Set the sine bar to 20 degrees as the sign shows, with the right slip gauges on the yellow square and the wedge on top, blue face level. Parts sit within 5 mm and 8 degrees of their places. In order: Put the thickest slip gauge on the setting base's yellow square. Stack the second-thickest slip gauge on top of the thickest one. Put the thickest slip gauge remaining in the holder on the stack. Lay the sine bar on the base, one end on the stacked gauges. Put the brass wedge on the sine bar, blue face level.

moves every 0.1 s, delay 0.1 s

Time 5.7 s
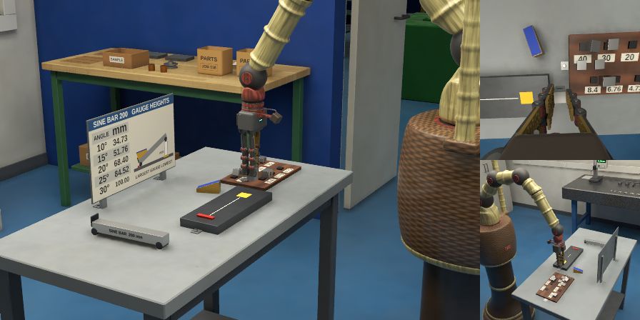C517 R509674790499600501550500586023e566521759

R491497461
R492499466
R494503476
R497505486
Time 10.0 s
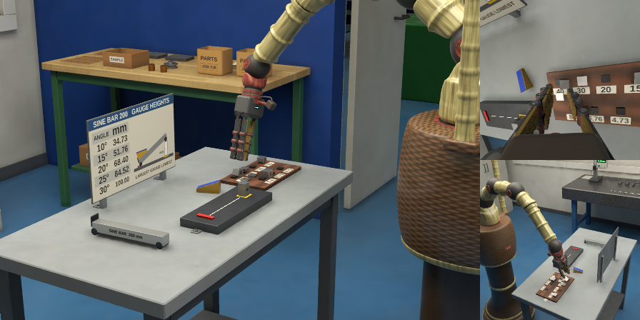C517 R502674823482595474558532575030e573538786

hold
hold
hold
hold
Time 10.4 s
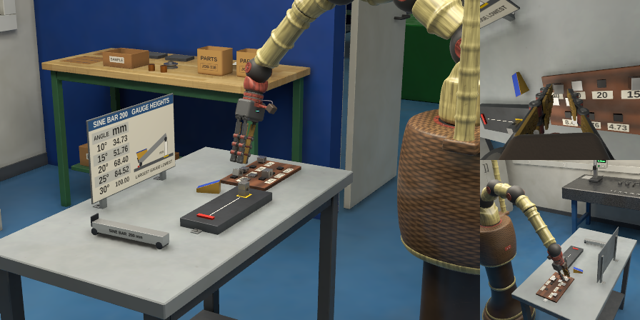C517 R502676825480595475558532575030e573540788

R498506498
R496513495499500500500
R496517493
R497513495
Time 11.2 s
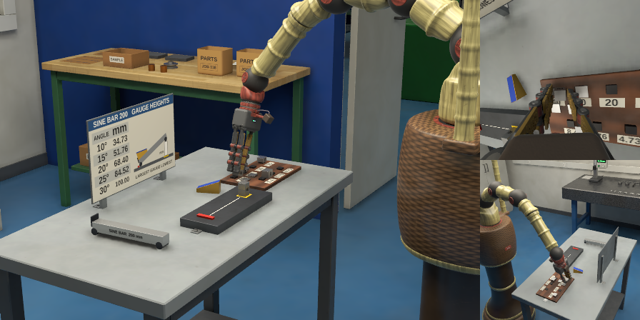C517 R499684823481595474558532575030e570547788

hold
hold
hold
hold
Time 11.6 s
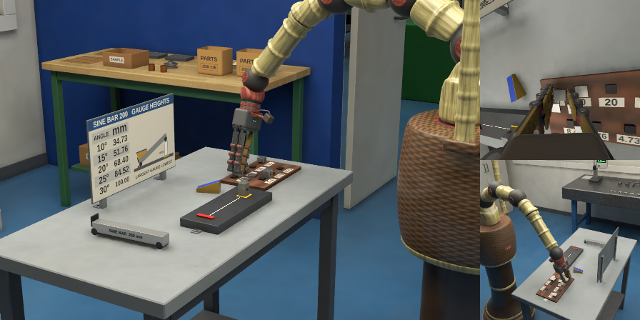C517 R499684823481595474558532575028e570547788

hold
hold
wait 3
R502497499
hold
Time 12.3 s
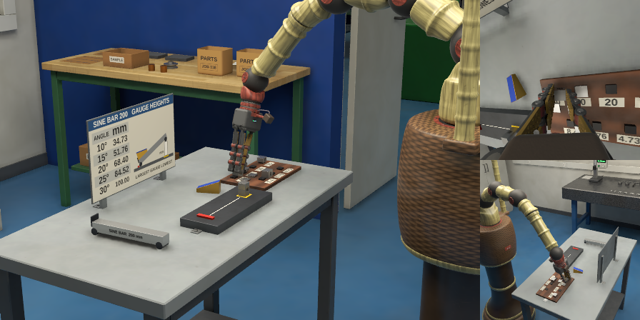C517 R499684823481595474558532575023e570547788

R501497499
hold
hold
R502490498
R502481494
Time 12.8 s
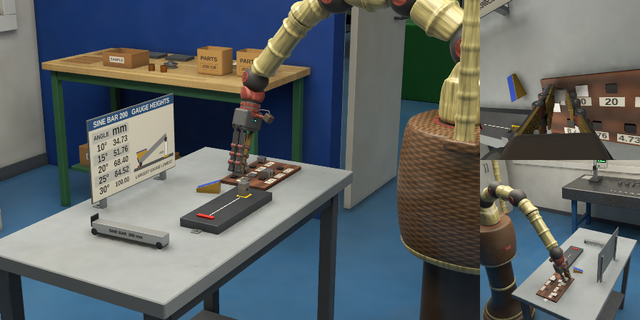C517 R499683823481595474558532575023e570546788

R502476480
R503478464500500500500
R503481453
R504483448
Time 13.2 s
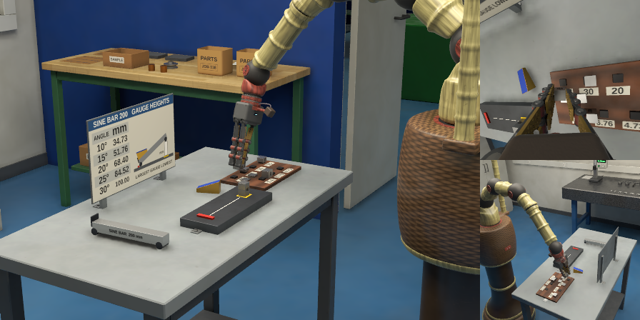C517 R500676815480595474558532575023e571536783

R504485447504498497500
R504486448509496494500
R504485448512494491500
R505486447513493490500
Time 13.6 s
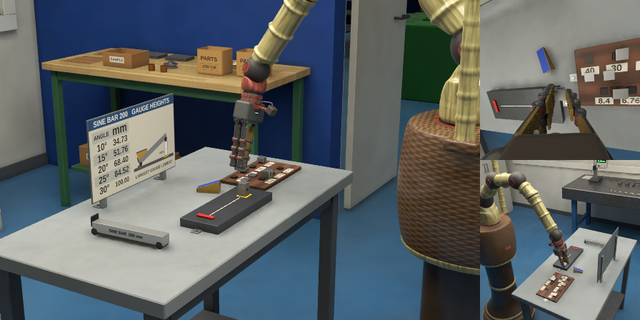C517 R501670794484597481557525578023e570523768

R504488451513493491500
R504492458511495492500
R503499473506497495500
R503505486
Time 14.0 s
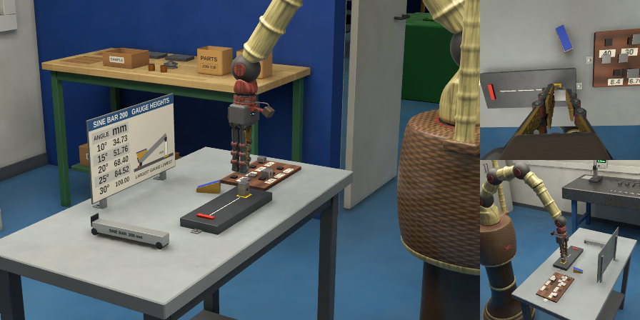C517 R503666773498600498551502586023e566514750

R503505496
R502501499
hold
hold
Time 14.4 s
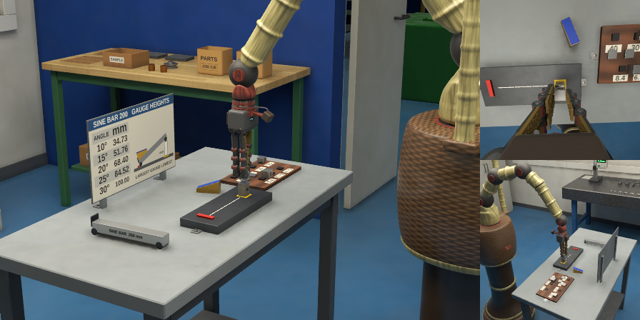C517 R503668769500600500551500586023e564515747

hold
R501502501
R501506502
R501506502
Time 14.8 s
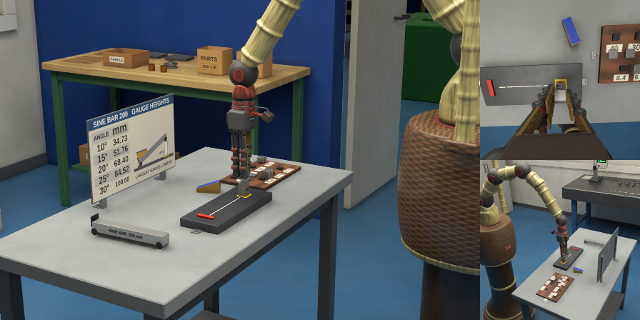C517 R503668769500600500551500586023e564515747

R501503501
hold
hold
hold
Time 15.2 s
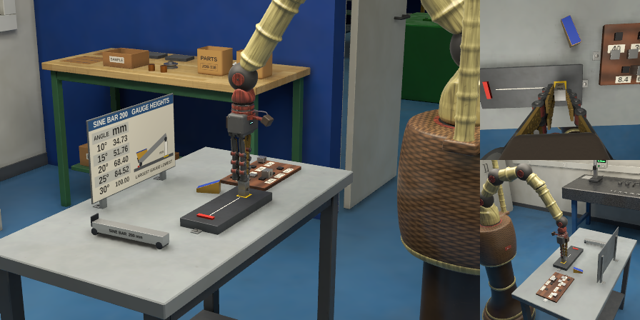C517 R503671770500600500551500586023e563517748

hold
R502499500
hold
hold
R502500500500500499514
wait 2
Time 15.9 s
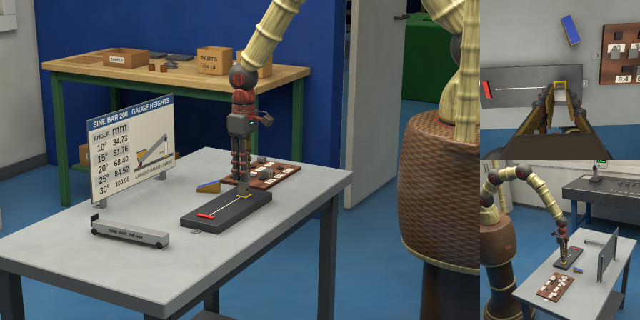C517 R503671769500600500551500586023e563517748

hold
hold
hold
hold
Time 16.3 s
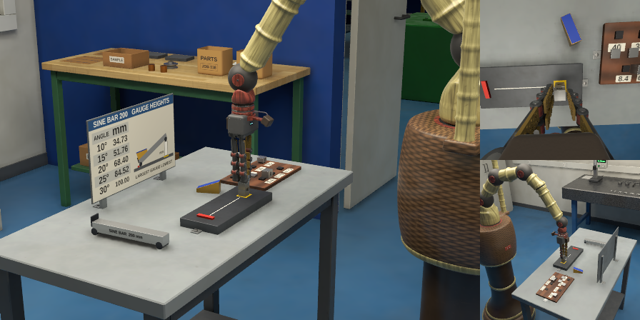C517 R503672769501600500551500586032e563518748

R501497500
R501493500
R501484500
R502476507500500501506
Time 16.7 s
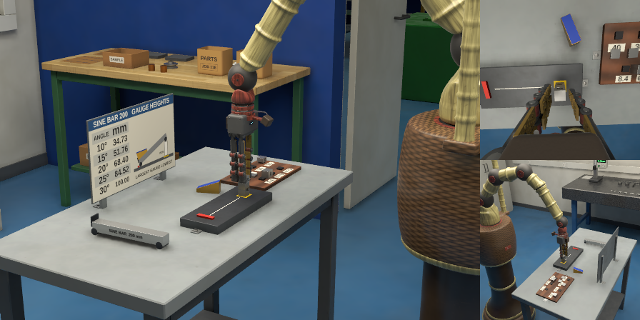C517 R503671769501600500551500586037e563517748

R502470518
R503477533
R502491546
R503506554500500499500
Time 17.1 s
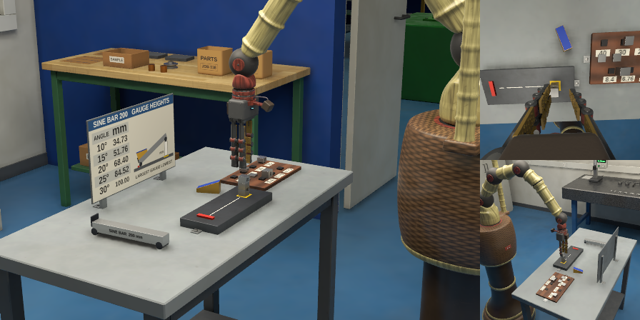C517 R503661776500600500551500586043e567512750

R502512556
R502513554
R503511553
R503511553
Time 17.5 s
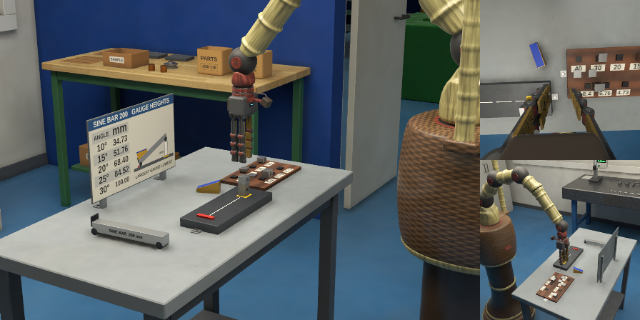C517 R503665799501600499551500586043e567520763

R503511554
R503513552
R503514547
R502514536
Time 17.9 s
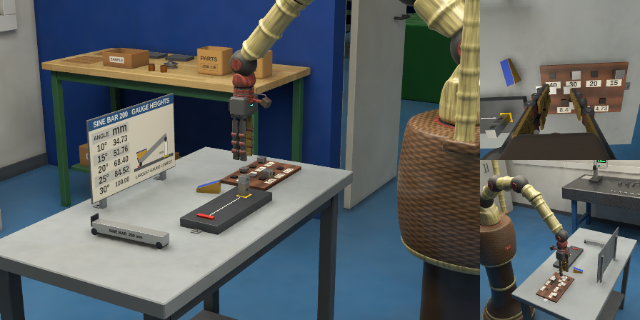C517 R504671822501600499551500586043e567531776

R501513521502500500500
R501509508
R501504501
hold
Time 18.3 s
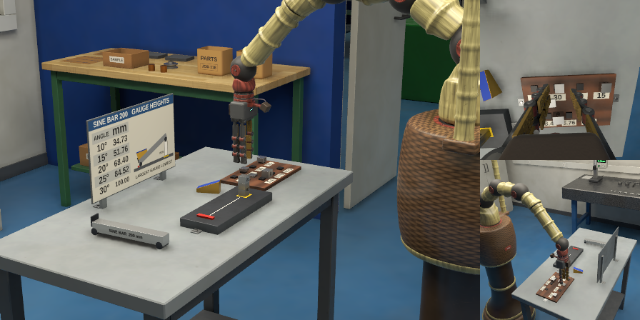C517 R504677832501600500551500586043e567539781

hold
R501506499500500501500
R501513499499500501475
R501516499499500501500
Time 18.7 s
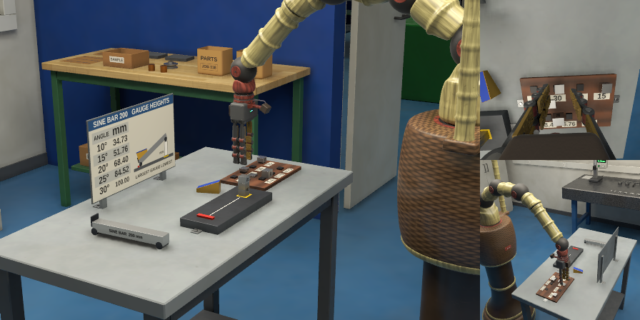C517 R504678832501600501551499586043e567540782

R500513500
R502507500
R502501500
hold
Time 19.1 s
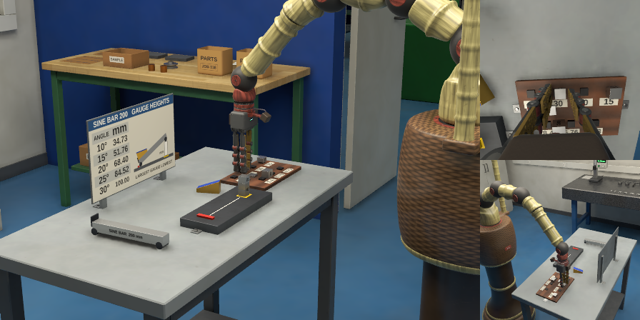C517 R504685832500600499551500586032e566545783

R502498499500500500491
hold
hold
hold
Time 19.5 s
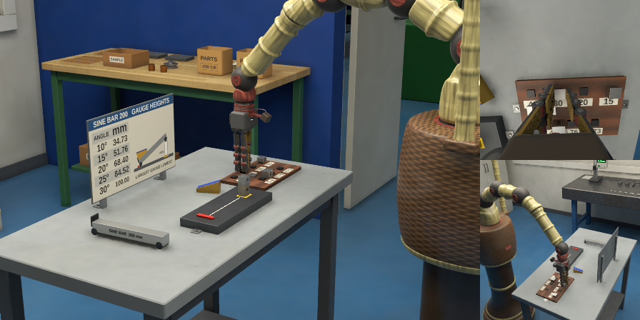C517 R504685832500600500551500586023e566545783

R501490498
R501481495
R501474484
R502474470500500500500
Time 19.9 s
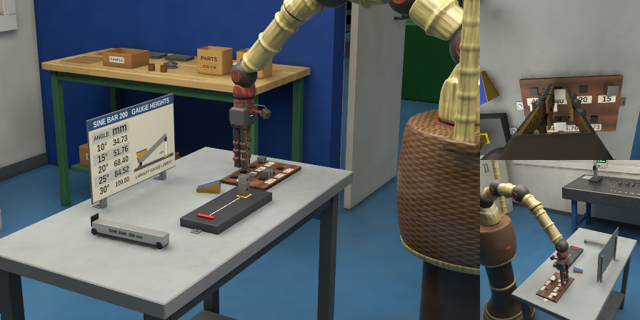C517 R504680831500600500551500586023e566542782

R501475458
R501478452
R500483449
R500485449
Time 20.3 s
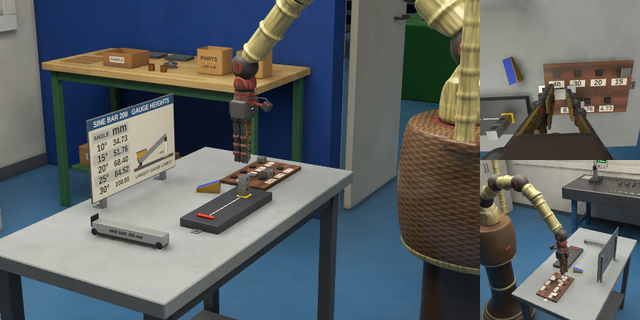C517 R504671813499600501551500586023e567528772

R500487449
R501487449
R501488448
R501489449
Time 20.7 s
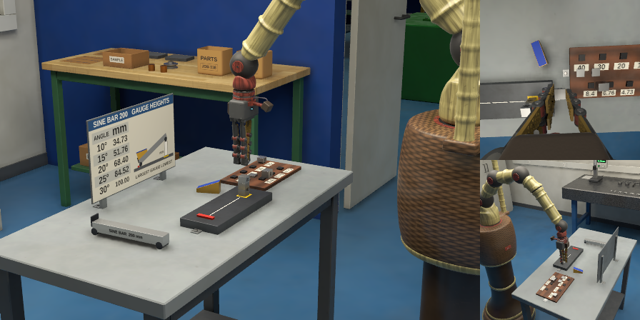C517 R503666791500600501551500586023e566519760

R501492453
R500495459
R501500471
R501503483
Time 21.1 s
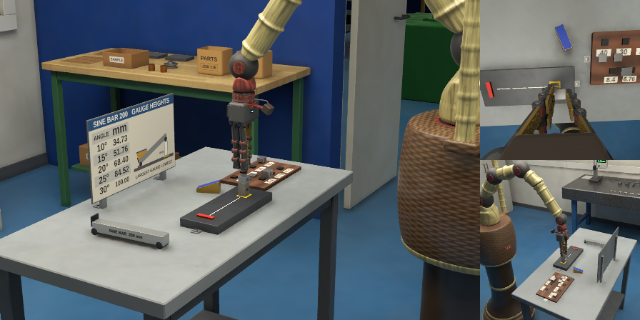C517 R503664772500600501551500586023e566513749

R502503493
hold
hold
hold
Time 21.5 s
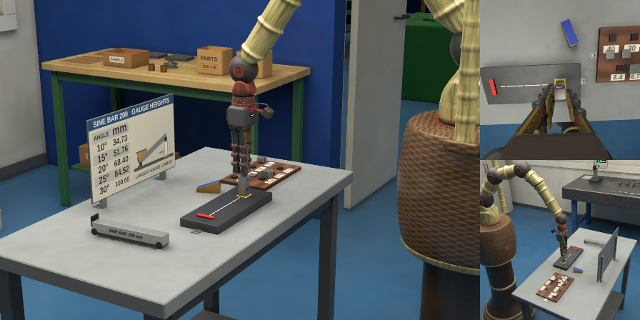C517 R503665769500600500551500586023e565513747

R501501500
R501505500
R501505500
R501503500
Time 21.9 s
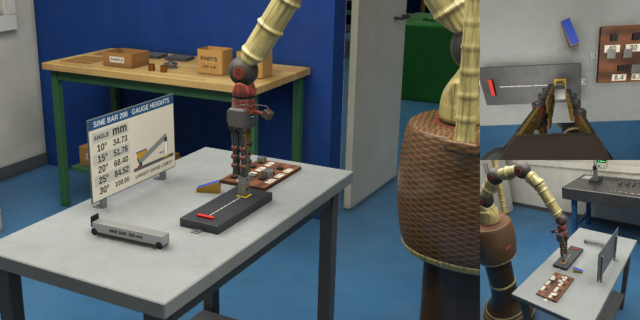C517 R503667769500600500551500586023e565514747

hold
hold
hold
R502498501500500501515
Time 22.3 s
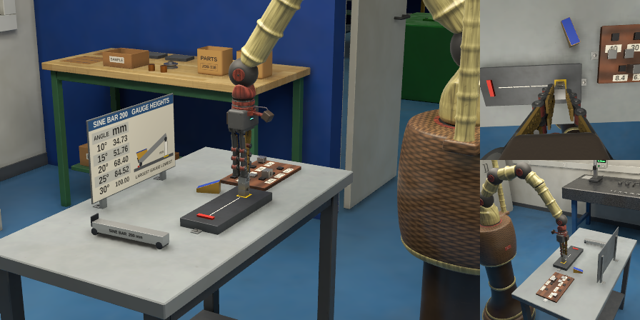C517 R503668769500600500551500586023e564515747

hold
hold
hold
hold
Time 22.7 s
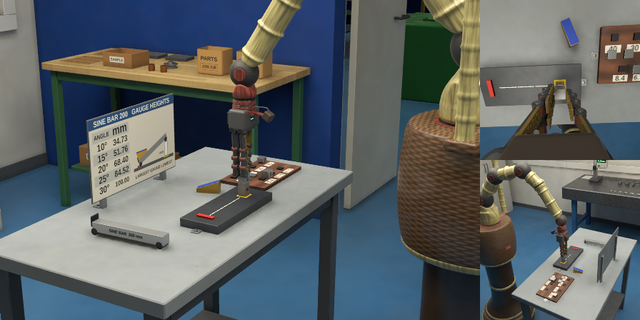C517 R503668769499600500551500586025e565515747

hold
hold
hold
R501494500
R501486500
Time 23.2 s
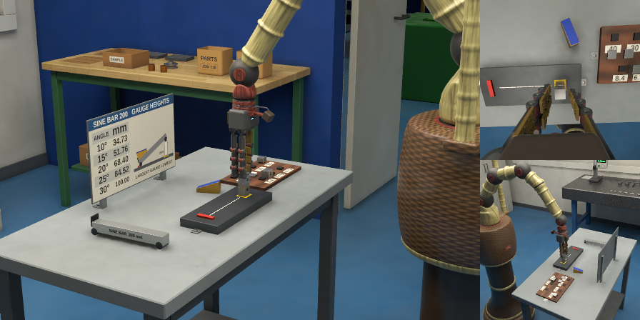C517 R503668769499600500551500586038e565515747

R495480494501500500512
R484480483501500501500
R473486472501499502500
R465495466501499503500
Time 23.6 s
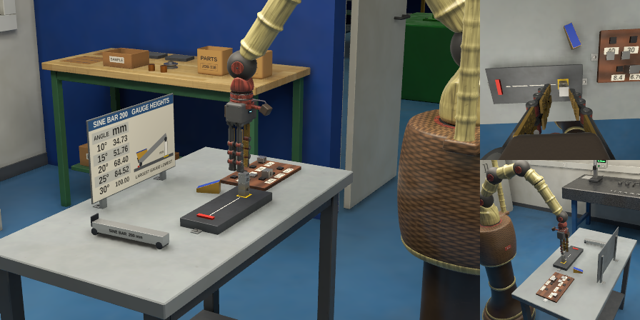C517 R500662766499600501551500586038e566512744

R463503463501499503500
R463506463502499503500
R463505464502499504500
R463505463501499504500
